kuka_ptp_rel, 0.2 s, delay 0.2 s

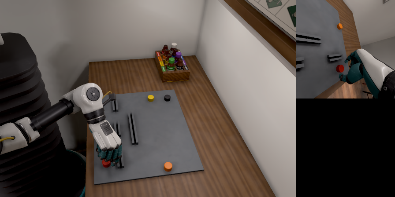R joints -27 37 120 -6 -102 78, 215 -470 41, -31 -11 -95, 34 -94 0, 26, tips 15 18 124, 15 75 125, 7 44 74, -10 41 66, -21 39 60. Torso joints 447. Base. Camera 53 -921 735, 43 60 -67, 83 -56 3

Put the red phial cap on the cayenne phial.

PTP_REL {A1 0.20, A2 -0.17, A3 -0.30, A4 -0.12, A5 0.16, A6 -0.16}
GRIP(17.9)
SET_thumb({thumb_x 0.0, thumb_y 0.9, thumb_z 0.0})
SET_index({index_x 0.0, index_y -1.9, index_z 0.0})
